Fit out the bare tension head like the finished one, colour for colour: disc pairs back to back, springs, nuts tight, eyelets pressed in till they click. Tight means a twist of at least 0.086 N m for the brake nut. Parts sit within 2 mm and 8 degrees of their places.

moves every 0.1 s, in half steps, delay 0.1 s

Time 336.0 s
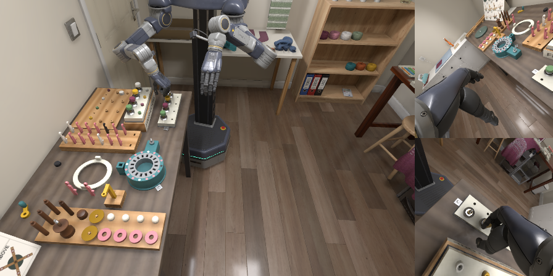C547 R437679496472596500596528498016t515525623i516565624m507545564r490543555l478542551e381646549 L499637453500600500526500596096t515512623i521394624m504394625r487393622l472396602e567628503

R528502495500496491500
R518502480499496481500
R512504470499498470500i499506501
R511506472499500465500i498508501
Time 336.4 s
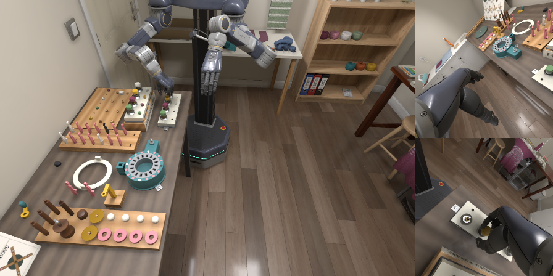C547 R442680496481598501598519502015t515525623i518564624m507545564r490543555l478542551e383648548 L499637454500600500526500596096t515512623i521394624m504394625r487393622l472396602e567628503

R510508478497502469500i498508501
R505506491499502481500i498503500
Rt500499500i499499500m500499504r500499502l500499501
Rt500498501i499498500m500498507r500498506l501498505
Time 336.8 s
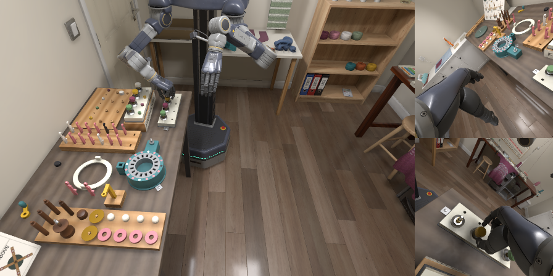C547 R445681491500600500600500501019t515525623i516573625m507545564r490543556l478542551e384654551 L499637452500600500526500596096t515512623i521394624m504394625r487393622l472396602e567628503

R502498505498500499500m499499507r500498504l500498504
Rm499500506r501497504l501499506
Rm500500502r500499505l501499504e495490497
Rm500500502l501500504e480470496
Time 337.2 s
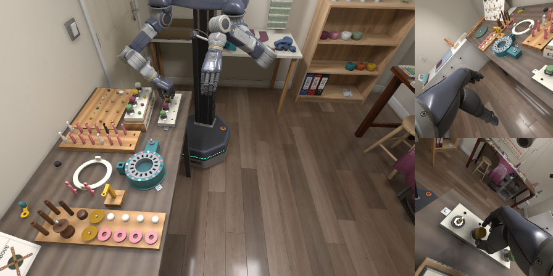C547 R445681492500600500600500501020t515523624i515571625m506544572r490540562l478539557e384654552 L499637453500600500526500596096t515512623i521394624m504394625r487393622l472396602e567628503

Rr500501503e469450494
Rl500500501e466442495
Rm500500501r500500501e472438494
Re473434494
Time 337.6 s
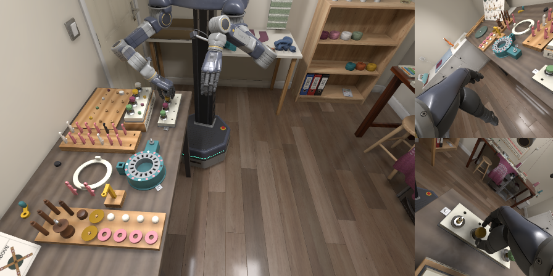C547 R445681492500600500600500501020t515523624i515571625m506543573r490540565l479539560e378645551 L499637453500600500526500596096t515512623i521394624m504394625r487393622l472396602e567628503

Re480434491
Re483434493
Re492454493
hold
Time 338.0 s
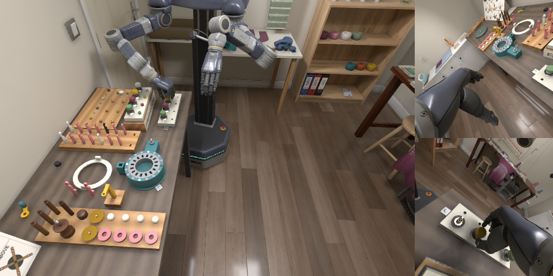C547 R445681492500600500600500501019t515523624i515571625m506543574r490540566l478539560e373630550 L499637453500600500526500596096t515512623i521394624m504394625r487393622l472396602e567628503

hold
Rt500503500i500498500
Rt500505500i500495500
Rt500505500
Rt500504500i500495500
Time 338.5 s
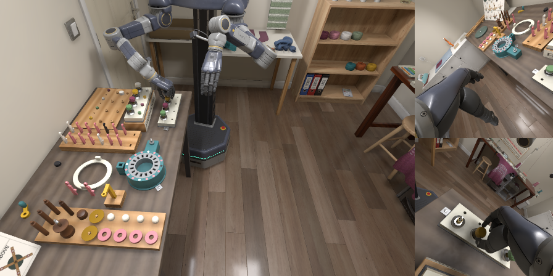C547 R445681492500600500600500501016t515525624i515569625m506543574r490540566l478539560e373628550 L499637453500600500526500596096t515512623i521394624m504394625r487393622l472396602e567628504

Rt500499500i500495500
Rt500502499i500497499
Rt500509498i501492498m500500498r500500499l501500498
Rt501515496i502488496m500500497r500500497l501500497
Rt501515496i502487496m500500497
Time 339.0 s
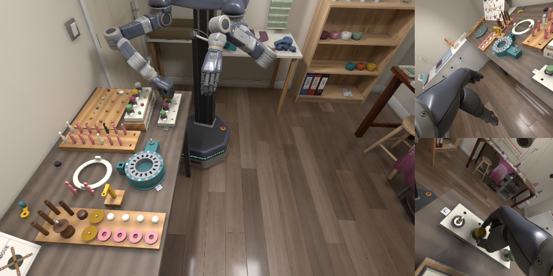C547 R445681492500600500600500501012t515528624i515566625m506543573r490540565l479539559e373628550 L499637453500600500526500596096t515512623i521394624m504394625r487393622l472396602e567628504

R499498502500510500500t501515496i502486496m500500497r500500497l501500497
R498498504501526498500m500500497r500500497
R498498504500550500500m500500497l500500498e475482529
R499498502502574501500t503514496m500500497r500500497l500500498e472458530
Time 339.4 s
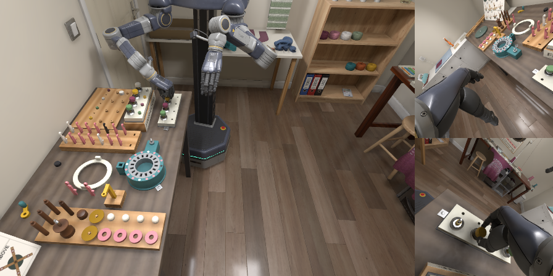C547 R445681492501600500599500487011t513529624i516565625m506543569r490540561l479539555e371628552 L499637453500600500526500596096t515512623i521394624m504394625r487393622l472396602e567628504

R499498502500582500500e478438524
R499500502500574500500t507514497m500500497r500501497l500501498
R500500504500566500500
R500500504500566500500t510514497m500500497l500501498e497490501
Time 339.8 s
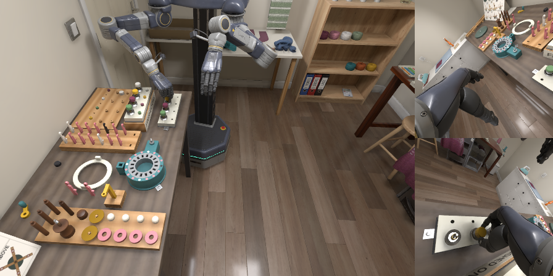C547 R445681492500600501577501436010t510529624i516565625m506544565r490540558l479540553e366617557 L499637453500600500526500596096t515512623i521394624m504394625r487393622l472396602e568627504

R500500504500568500500e502542501 Le495504497
R499500502500572500500t511514496m500501499r499501499l500501499e510582494
R496500500499580502500e524590481
R495498502499592502500
